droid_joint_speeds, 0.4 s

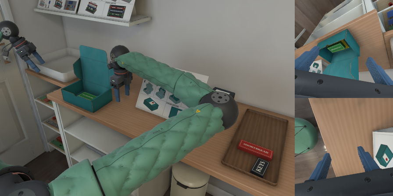R joints 101 32 -89 107 -80 93 -12, 712 -17 129, 1 1 -100, 100 -5 1, 63. L joints 113 84 -90 121 109 -81 -8, 616 437 227, 30 -36 -88, 74 67 -2, 110. Torso joints 519. Base. Camera -24 -576 661, 75 43 -51, 50 -87 1

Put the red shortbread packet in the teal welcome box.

[-0.02, 0.46, 0.00, 0.09, -0.04, 0.05, -0.37, 0.31, 0.00, 0.00, 0.00, 0.00, 0.00, 0.00, -0.01, 0.00, 0.000, 0.000, 0.000, 0.000]
